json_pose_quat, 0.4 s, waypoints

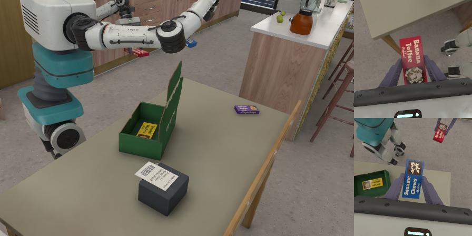R 433 -320 1167, -15 46 -87, 95 31 0, 51. L 466 82 966, 4 -50 -86, -100 -8 0, 64. Base. Camera -396 -1217 1543, 58 61 -54, 77 -63 10
{"right": {"position": [0.433, -0.320, 1.167], "rotation": [0.204, -0.570, -0.782, -0.146], "gripper": 0.051}, "left": {"position": [0.466, 0.082, 0.966], "rotation": [0.177, 0.708, -0.656, 0.191], "gripper": 0.064}, "base": [0.000, 0.000, 0.000]}

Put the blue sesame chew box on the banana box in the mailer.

{"right": {"position": [0.433, -0.321, 1.166], "rotation": [0.204, -0.570, -0.782, -0.147], "gripper": 0.049}, "left": {"position": [0.466, 0.081, 0.966], "rotation": [0.177, 0.708, -0.656, 0.190], "gripper": 0.061}, "base": [-0.024, -0.001, 0.054]}
